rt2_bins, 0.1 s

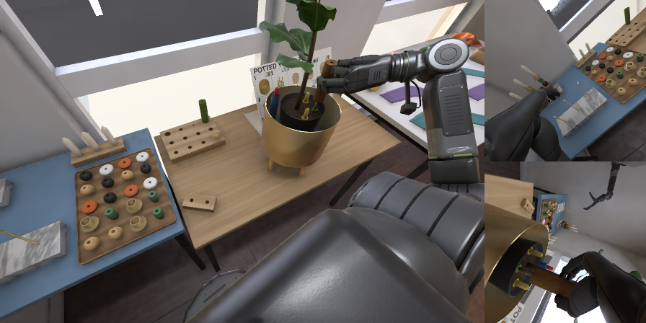R 333 -528 380, 92 1 -38, -1 100 1, 26, tips 15 25 124, 23 66 125, 6 66 125, -10 43 55, -22 42 51. L 371 402 339, 0 0 -100, -97 26 0, 96, tips 15 31 112, 21 -124 112, 4 -125 113, -13 -125 110, -29 -121 89. Base. Head -36 52. Camera 62 -45 678, 48 -36 -80, -59 -81 1

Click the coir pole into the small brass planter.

0 128 128 126 128 128 128 226 128 128 128 128 128 128 128 128 128 128 128 128 128 128 128 128 128 128 128 128 128 0 128 128 128 128 128 128 128 128 128 128 128 128 128 128 128 128 128 128 128 128
